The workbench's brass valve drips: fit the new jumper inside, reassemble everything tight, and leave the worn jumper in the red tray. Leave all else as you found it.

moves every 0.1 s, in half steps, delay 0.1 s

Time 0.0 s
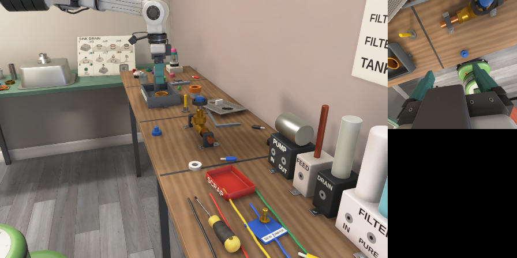C525 R467578525500600500513500401094e388504541

hold
R500494500
R500480500e500482500
R500466500e500466500
R500460500e500458500
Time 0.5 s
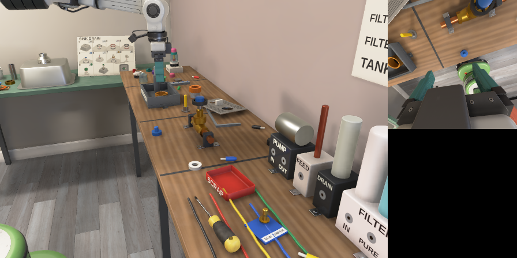C525 R468575525500600500513500401094e388503541

R499470498e500468500
R499484498
hold
hold
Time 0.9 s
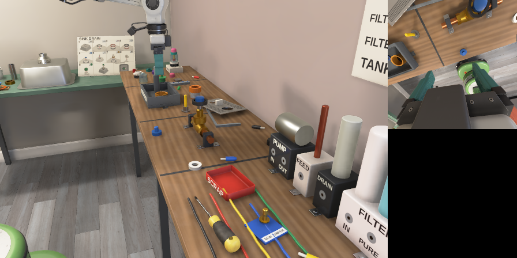C525 R467570524500600500513500401094e388497541

B500500504
B502499517
B504498534
B505498549
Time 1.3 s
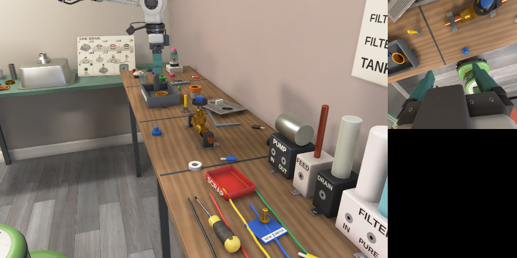C525 R465570530500600500516500401094e386497542

B506497556
B506497554
B505498545
B503499530
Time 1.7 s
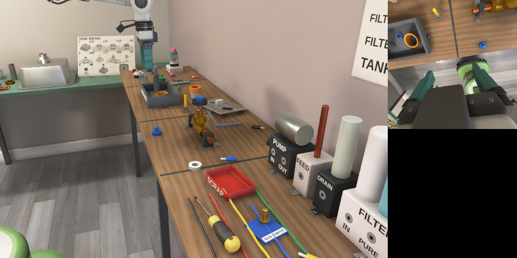C525 R451570551500600500532500405094e372497551

hold
hold
hold
hold
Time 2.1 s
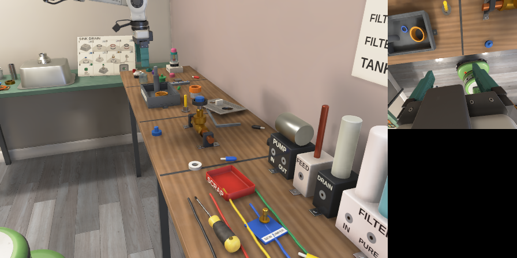C525 R447570556500600500535500406094e366497553

hold
R518500500500508498474
R540502499501520496500
R572502497503534492500e548538512
R596504495502544488500e566544513
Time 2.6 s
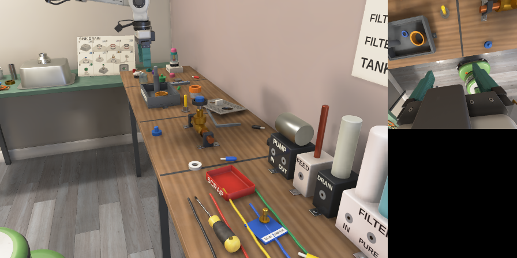C525 R450570556501600500531500405094e369497554

R610506491500552484500
R611504487502554482500
R604504476499554476500
R594504463496552470500
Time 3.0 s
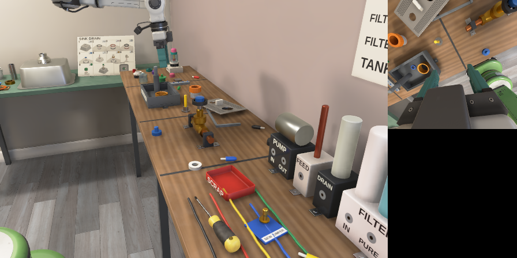C525 R473571554511599499494499400068e384505557

R580506451492550467500
R571504442487548465500e515554488
R562506437483546466500e512558484
R552510437481546466500e512564480
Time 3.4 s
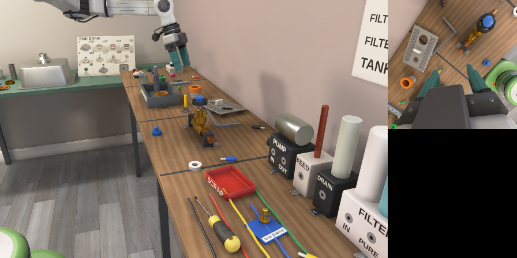C525 R490573545530594485458499409068e390515556

R544520440480548470500
R535528443481550476500
R526538450482554482500
R519548457484556486500
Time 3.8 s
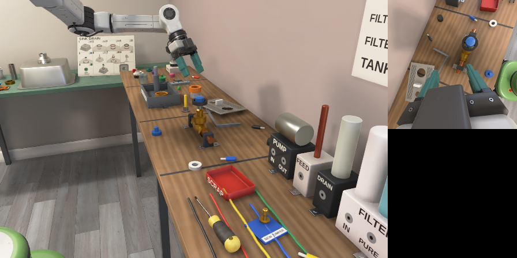C525 R500576532539583460429499429068e395529551

R510560466485556490500
R503566473487558492500
R499570478491558495500e580514481
R497570480494556497500e586506480
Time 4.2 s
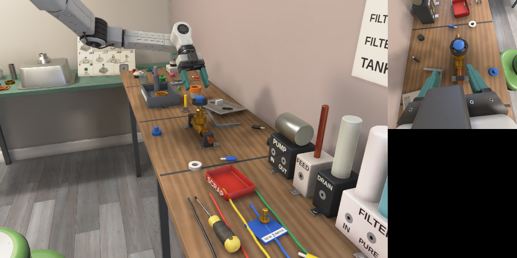C525 R503587525527575440409499459068e408538546

R496560484494548499500e578504478
R494544489496534499500e560504482
R497522494498518498500
hold
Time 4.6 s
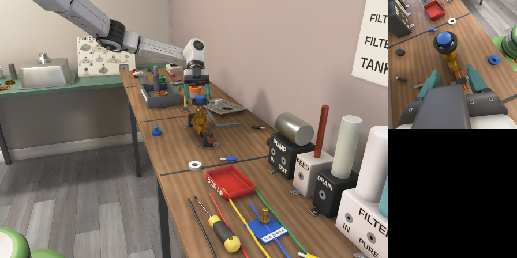C525 R502600521503571430400500495068e424539542

hold
hold
Re502506498
R500500500e500520488
Re501532478
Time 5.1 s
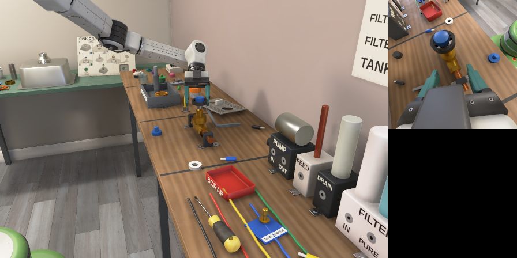C525 R502602521500570429400500500068e425539541

Re501534476
Re505532475
Re506534473
Re506530473
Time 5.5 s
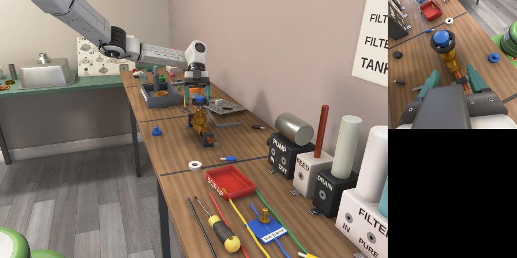C525 R502602521500570429400500500068e425546536

Re509528475
Re511524474
R500500500e510524472
Re510524472
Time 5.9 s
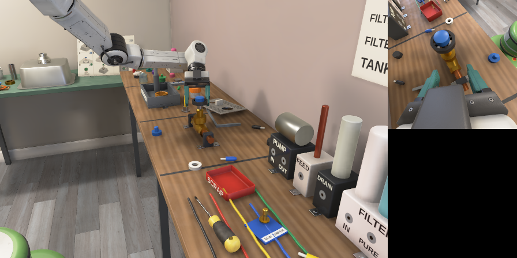C525 R502602521500570429400500500068e426552530

Re512522472
Re513520474
Re515518474
Re515518474
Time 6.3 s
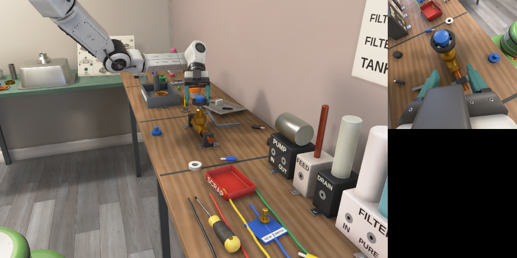C525 R502602521500570429400500500068e428557525

Re515514474
hold
hold
hold
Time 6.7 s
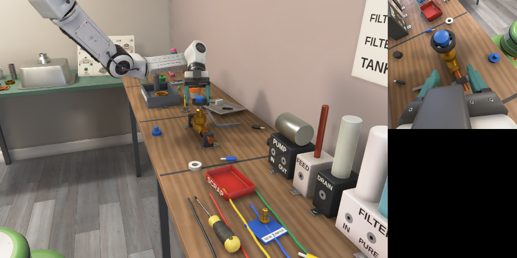C525 R502602521500570429400500500068e431559520

R502506486
R504514469e495512491
R507524447e488516487
R510526438500500500490e487520481
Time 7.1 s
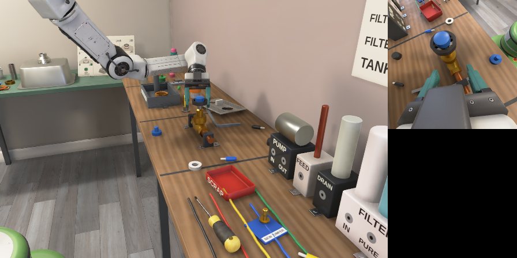C525 R502603519500570429400500500068e430561519

R506524441
R504516451
R501510462
R502506469
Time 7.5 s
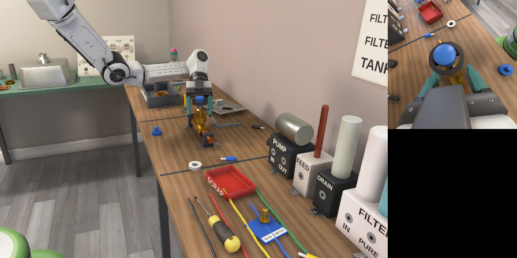C525 R504608507500571429400500500068e428565514

R502502482
R499500494
hold
R500500500500500500460
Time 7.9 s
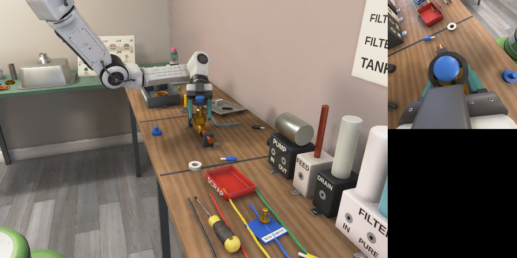C525 R504609502500570429400500500058e428567512

R500500500500500500460
R500498500500500500460
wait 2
R500500500500500500460
R500500500500500500460
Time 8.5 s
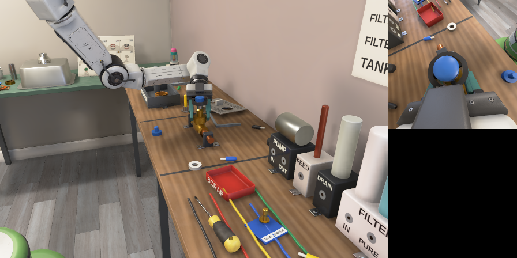C525 R504609502500570429400500500049e428567512

R500500500500500500490
R500500500500500500490
R500500500500500500490
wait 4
R500500500500492500500
R502500500500480500500
R504500499500456500500
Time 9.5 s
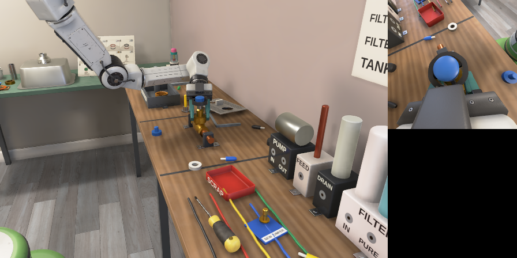C525 R504609502502570429400500497046e427567512

R506500501500436500500
R506500503500422500500
R506500503500414500500
R507500505500412500500
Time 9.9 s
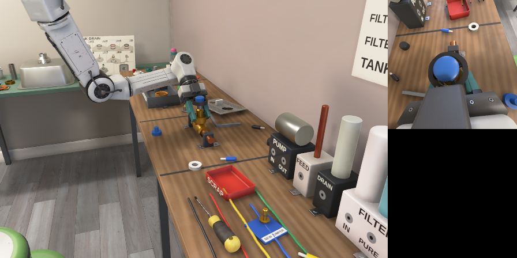C525 R505609502528571435408500460046e416576500

R507500505500412500500
R505500507500412500500
R503500508500412500500
R503500508500412500500
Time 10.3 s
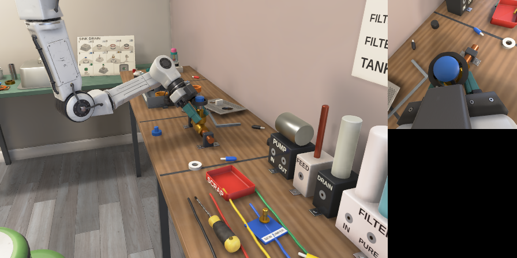C525 R507609504564571470458500409046e405584475

R501500508500412500500e478494380
R499500508500412500500e487486387
R497500508500412500500e496482398
R495500509500412500500e510478408
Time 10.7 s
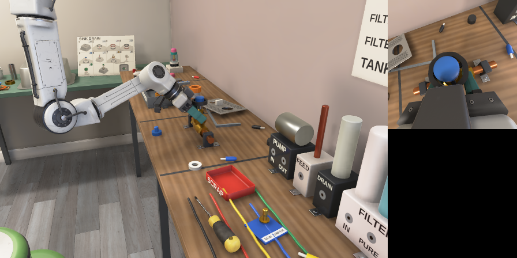C525 R507609505569571515520500402046e400583450

R495502507500412500500e532470407
R493502507500412500500
R491502505500414500500e588438385
R491502505500416500500
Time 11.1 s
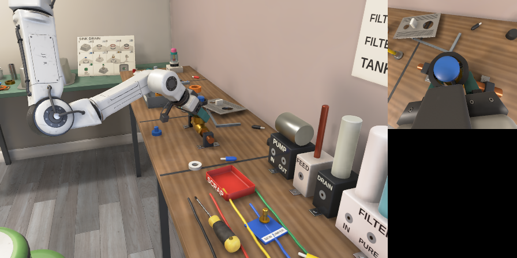C525 R506609507547571553575500434046e406577430

R490502503498418500500
R490502501498418500500e618418448
R490502499498416500500e613430485
R490502499498412500500e616436511
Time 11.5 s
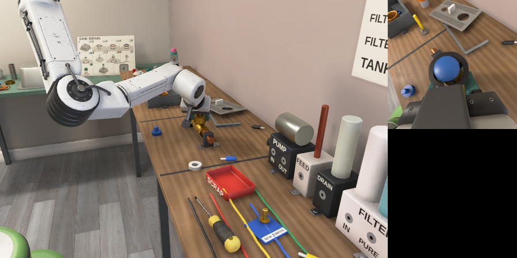C525 R504609508509570570599500488046e431559411

R490502499498412498500e617440533
R492500499498418498500e592468556
R492500497498428498500e575480565
R494500499500446498500e555484553
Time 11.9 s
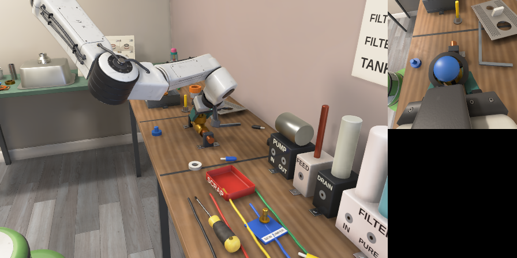C525 R503609507471570565591500541046e454548418

R496500499500464498500e533492538
R498500498500482500500
R498500500
hold
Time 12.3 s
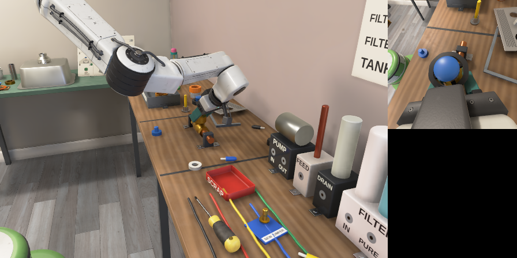C525 R502609507453570553575500566046e462546426

hold
R498500500500500500512
hold
hold
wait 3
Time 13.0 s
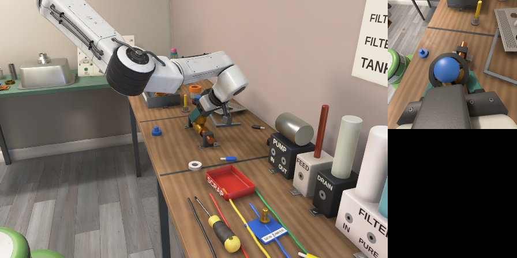C525 R502609507453570553575500566057e462546426

R502500498500504498500
R502500500500512498500
R502500500500526500500
R502502502500548500500
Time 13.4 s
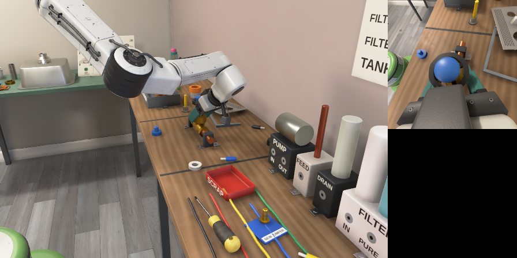C525 R502609507456571555578500563058e461546425

R504500501500566500500
R506500501500578500500
R508500501500584500500e379564474
R506500501500588500500e371574499
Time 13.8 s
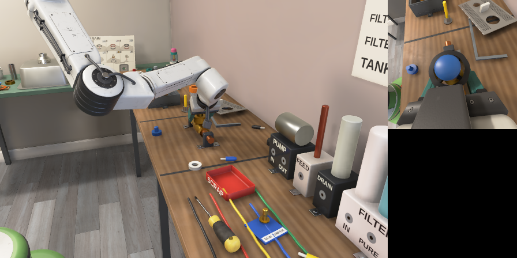C525 R503609507488571569599500517058e445554416

R508498501502588500500
R508498499502588500500
R508500497500588500500
R508500497498590500500
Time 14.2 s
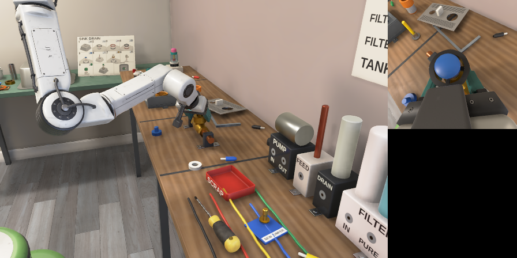C525 R505609507532570564589500455058e418570421

R507500495498590500500
R507502493498588500500e447530588
R503504494498588500500e474520576
R501506494498588502500
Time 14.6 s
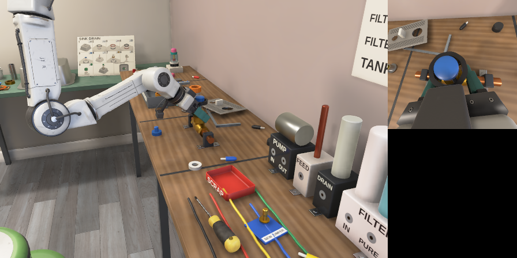C525 R506608506561570537552500414058e399581441

R499506492498588500500
R499506490498588500500
R497506490498590502500
R495506491498590502500
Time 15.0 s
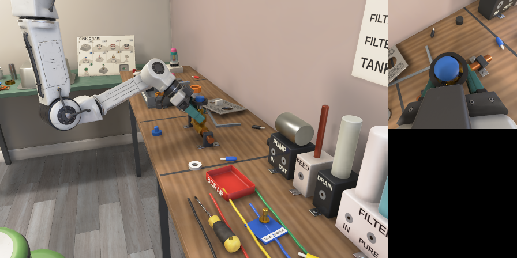C525 R507608505570570489483501401058e400584459

R493506491498588502500
R491506491498588502500
R491504493498590502500
R489502495500588502500e558458619
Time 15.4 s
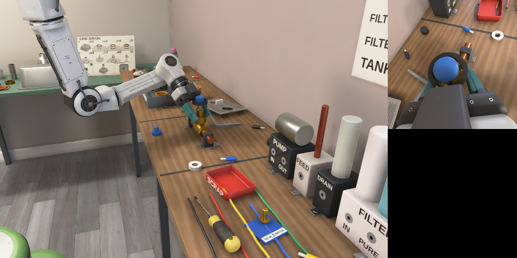C525 R506609503549571449428501431058e409582483

R491500495500584502500
R490500499500578500500
R494500499500566500500
R494500501500544500500
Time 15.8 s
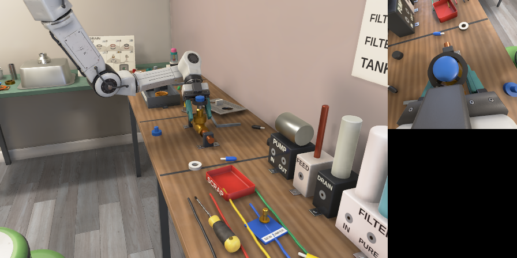C525 R505609502516571431403500478058e422572505

R496500501500526500460
R498500498500510500460
R500500500500502500460
R500500500
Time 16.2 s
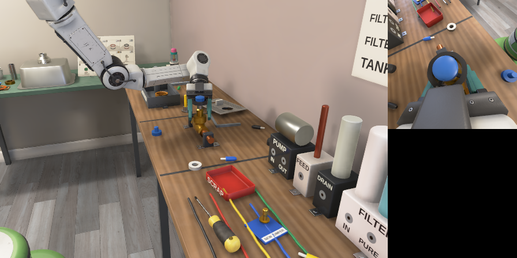C525 R504609502500571429400500500058e428567510

R500500500500500500460
R500500500500500500490
R500500500500496500490
R500500500500488500490
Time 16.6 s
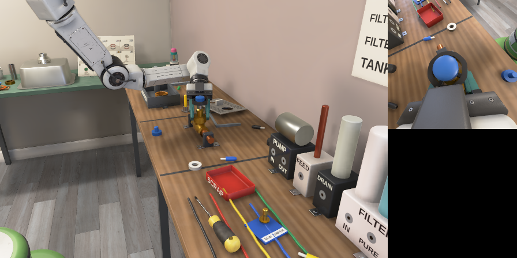C525 R504609502500570429400500500045e428567510

R502500500500474500500
R504500499500454502500
R506500501500434502500
R506500501500420500500
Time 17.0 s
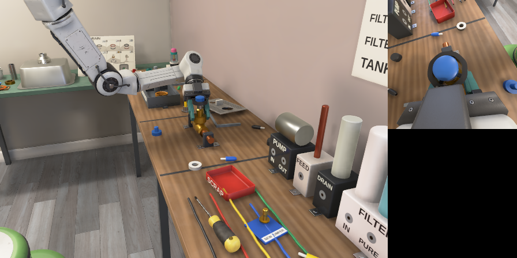C525 R504609502513571430402500482045e423571506

R506500503500414500500
R506500503500414500500
R505498505498414500500
R505498505498412500500
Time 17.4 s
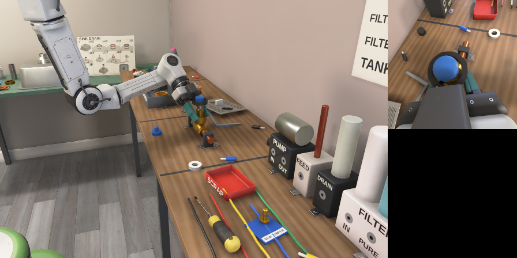C525 R506609503554571454435500424045e410581485

R503498508498412500500
R503498508498412500500
R501498508498412500500e472494395
R499500508498412500500e483490405
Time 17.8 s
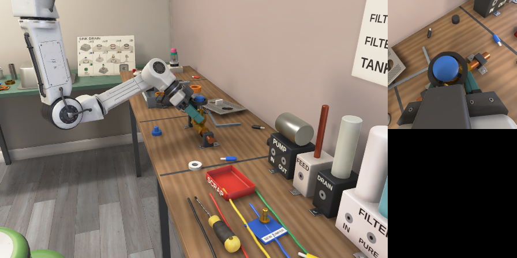C525 R507609505570571496494500400045e400584461

R499500506498414500500e493488418
R497500506498414500500
R497500504498414500500e526482436
R495502505498412500500
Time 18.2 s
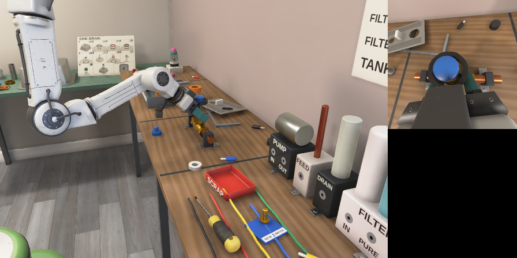C525 R506609506559571538554501416045e399581443

R493502505498412498500e569470430
R492502503498414498500e594458421
R492502501498414498500e614440418
R492502501498412498500e626428435
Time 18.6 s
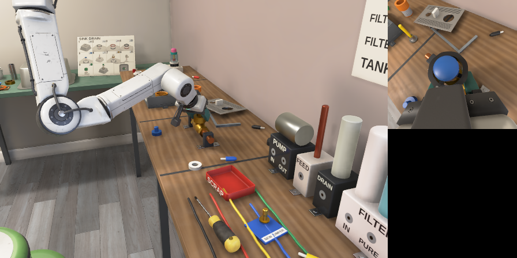C525 R505609507525571566593501464045e413575428

R492502499498412498500e632424460
R492502499498412498500e632426489
R492502497498416498500
R494500497498422498500
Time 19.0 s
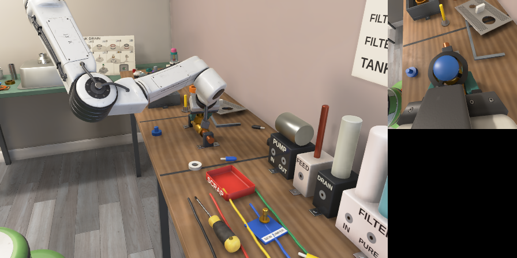C525 R503609507480570568596501527045e440560419

R494500499500436498500
R496500499500456498500
R498500500500474498500
R500500500500488498500
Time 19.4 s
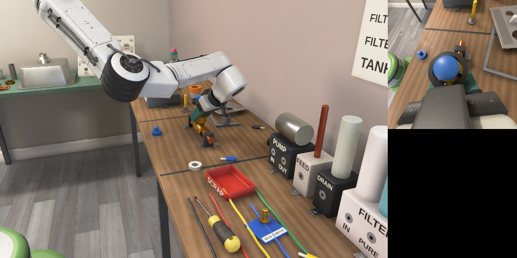C525 R502609507455570555577501563045e459549426

hold
hold
R500500500500502498512
hold
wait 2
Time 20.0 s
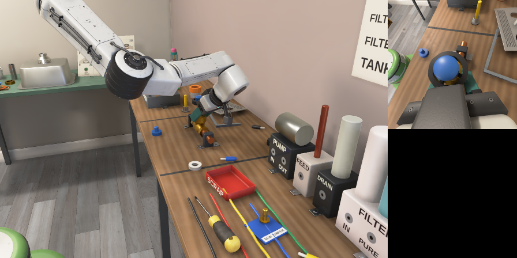C525 R502609507453570553575501566045e461548428

R500500500
hold
R500500500500504500500
R500500500500512500500
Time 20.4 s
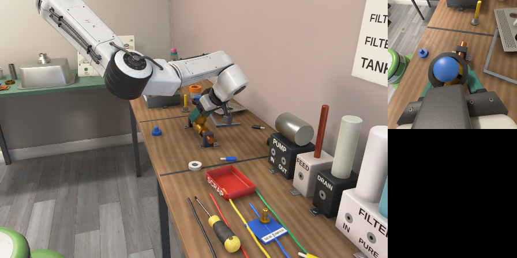C525 R502608507453571553575500566057e460548427

R502502500500526500500
R504502499500546500500
R506500501500566500500
R504500503500580500500
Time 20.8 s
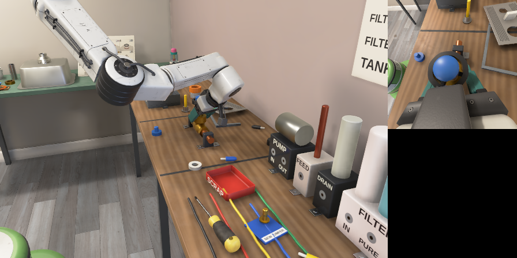C525 R502609507461571559583500555057e454552423

R506500503500586500500
R506498501500586500500e368574509
R508498499500588500500
R508500499500588500500
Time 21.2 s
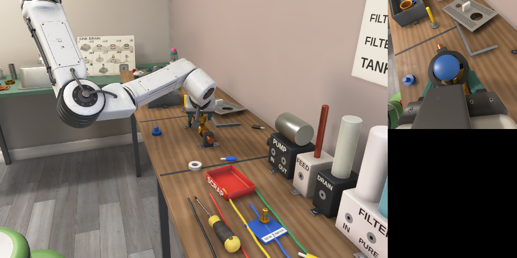C525 R504609507499571570600500501057e429565419

R508500497500588500500
R507500495500588500500
R507500495498588500500e428532578
R505502495498588500500e455522569
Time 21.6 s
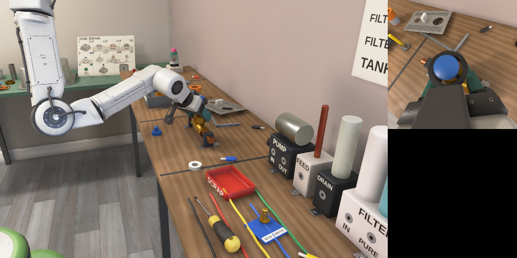C525 R505609507541571558581501441057e404579435

R501504494498588500500
R499506492498588500500
R499506492498588500500
R499506492498588502500
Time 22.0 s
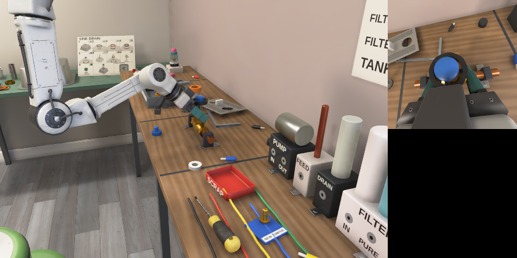C525 R507608505569570517523501403057e398583450

R497506490498590502500
R495506491498590502500
R491506493498588502500
R491504491498588502500
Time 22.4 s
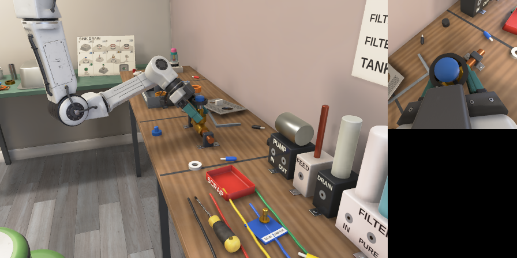C525 R507608504565571472460501408057e404584471

R491502493498588502500e554470620
R491502495500588502500e558458619
R490502499500586500500
R492500497500578500500
